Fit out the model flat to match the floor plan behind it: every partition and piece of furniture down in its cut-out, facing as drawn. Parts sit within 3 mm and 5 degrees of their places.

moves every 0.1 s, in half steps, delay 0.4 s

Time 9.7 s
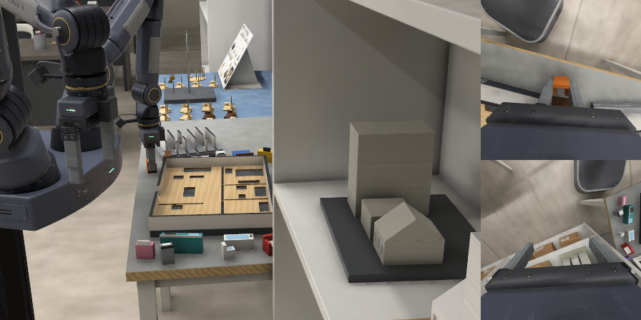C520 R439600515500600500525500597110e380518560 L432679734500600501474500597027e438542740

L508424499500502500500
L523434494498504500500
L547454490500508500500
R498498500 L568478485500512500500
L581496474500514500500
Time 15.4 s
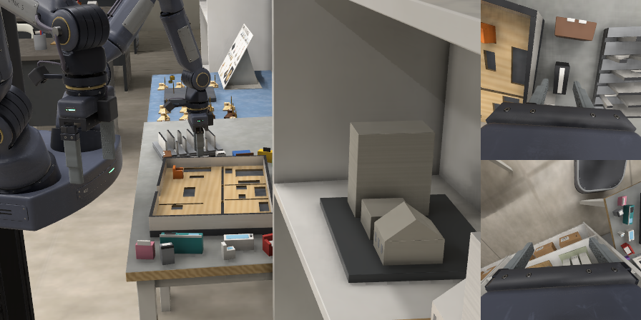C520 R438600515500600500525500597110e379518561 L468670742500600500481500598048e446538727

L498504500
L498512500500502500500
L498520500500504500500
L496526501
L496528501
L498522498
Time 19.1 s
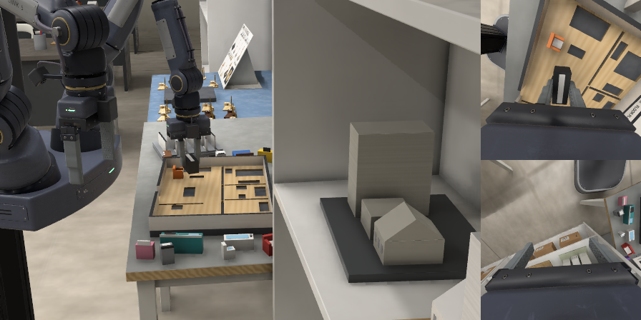C520 R438600515500600500525500597110e379518561 L464661683500600501597500522029e448528698

hold
hold
L498500500
L498500500
hold
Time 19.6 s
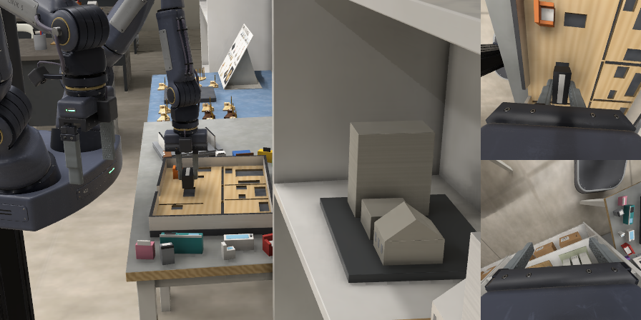C520 R438600515500600500525500597110e379518561 L464666675500600500600500502029e453531690

L498500502
L498504502
L498510502
L500514502
L500514502
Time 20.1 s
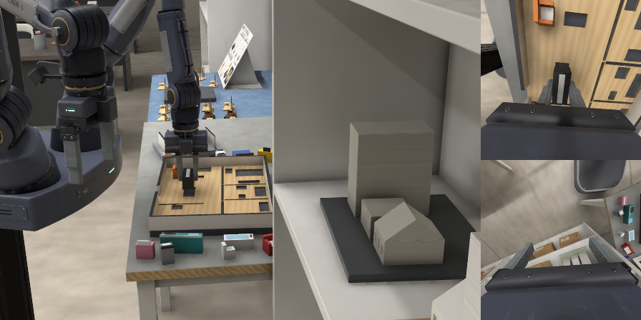C520 R438600515500600500525500597110e379518561 L464666675501600500600499502029e453532690

L498512502
L498512502
L498512502
L498512502
L498510500
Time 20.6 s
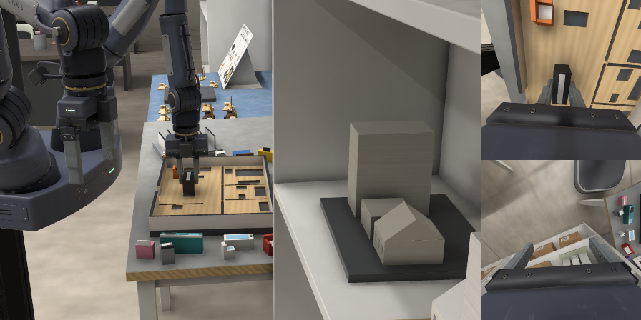C520 R438600515500600500525500597110e379518561 L464669676500600500600500502029e456534687

L498506500
hold
hold
hold
L500502502
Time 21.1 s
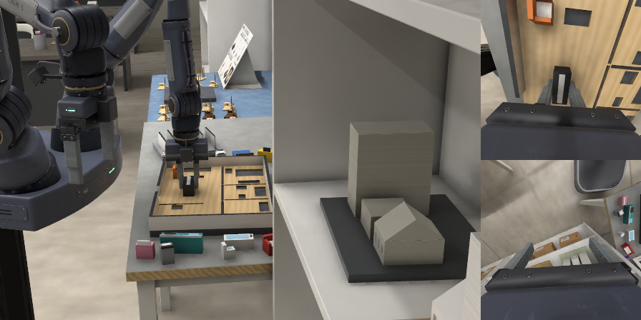C520 R438600515500600500525500597110e379518561 L464673676500600500600500502029e458536683

L500504500500500500514
L498504500500500500511
hold
hold
hold
hold
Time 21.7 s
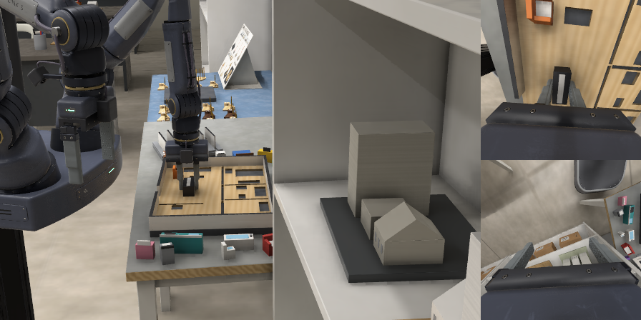C520 R438600515500600500525500597110e379518561 L464673676500600500600500502029e459537684

L498496502
L498486502
L498472500
L497454496500498500500
L496444488500494500497
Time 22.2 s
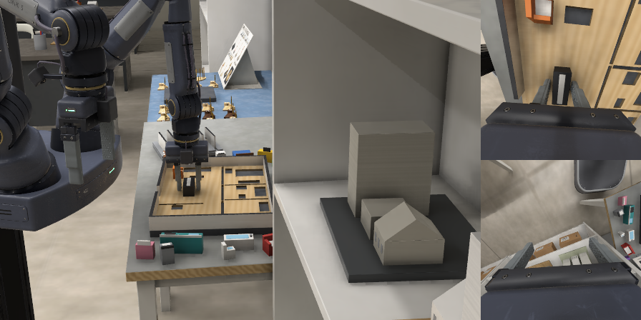C520 R438600515500600500525500597110e379518561 L464673676500600500600500502040e459537683

L490448467500482500500
L484462440500470500500
L478480415500458500500
L473494399500450500500
L472502391498446500500
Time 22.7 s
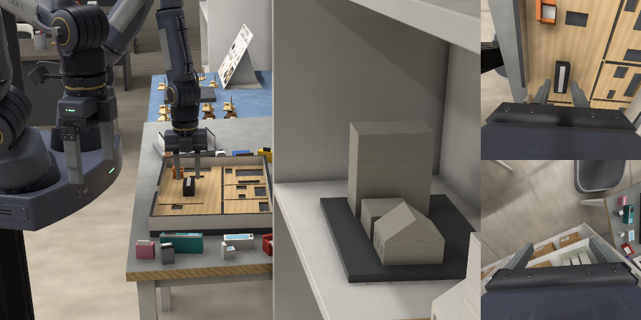C520 R438600515500600500525500597110e379518561 L463662673501600500600499508037e450529691

L471504389498444500500
L471504389498444500500
L471504389498444500500
L472502393498444500500
L472502391500444500500
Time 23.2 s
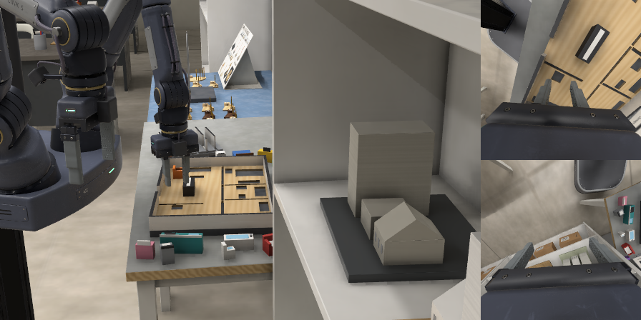C520 R438600515500600500525500597110e379518561 L457660647500600501587499550037e444528668

L472502391500444500500
L472504391498446500500
L474506395498446500500
L476508405498450500500
L481516424498460500500
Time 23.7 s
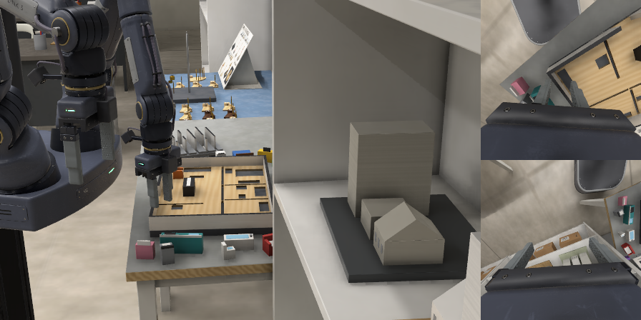C520 R438600515500600500525500597110e379518561 L450661617500600501551499586037e434532646

L486524450498474500500
L494524475498486500500
L496518490
L500510500
hold
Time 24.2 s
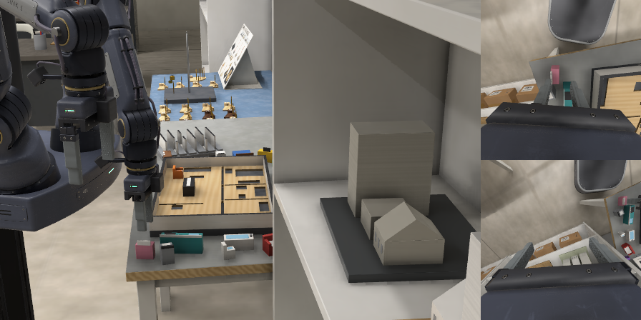C520 R438600514500600500525500597110e379518561 L445664596500600501516499599037e425538633

hold
hold
L498498502
hold
L499498504
hold
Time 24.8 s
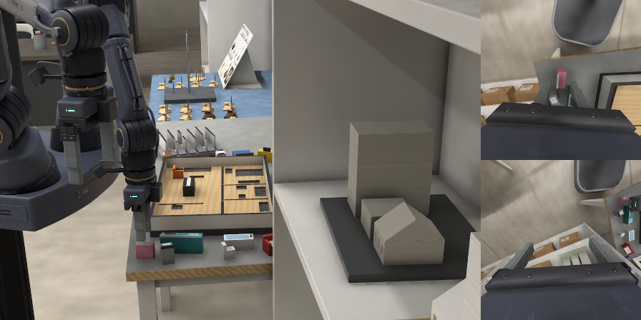C520 R438600515500600500525500597110e379518561 L445668593500600500512500599037e425542629

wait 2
L498500502
L498504502500498498500
L498514502
L498524502502498500500
L500534502
L500536502
L500528502
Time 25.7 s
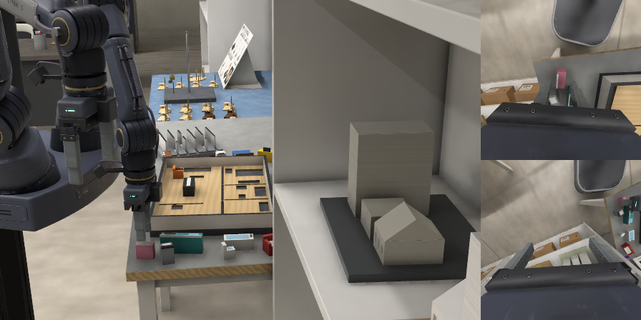C520 R438600515500600500525500597110e379518561 L445668594500600500511500599037e425542628

L498516502
L498508502
hold
hold
L498498502500500500463
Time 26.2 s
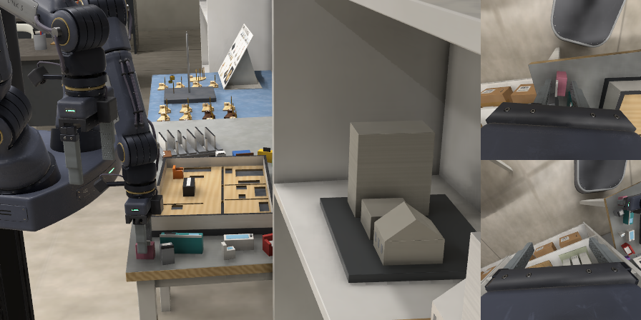C520 R438600515500600500525500597110e379518561 L445677594500600501511499599037e426548624

hold
hold
hold
hold
hold
L498496502
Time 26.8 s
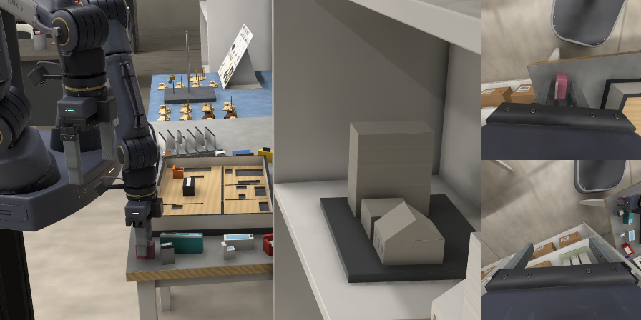C520 R438600515500600500525500597110e379518561 L445677594500600501511499599024e426549624

L498488502
L498474502
L500450502
L501432504
L502424514500504500500
L507434531500510500500
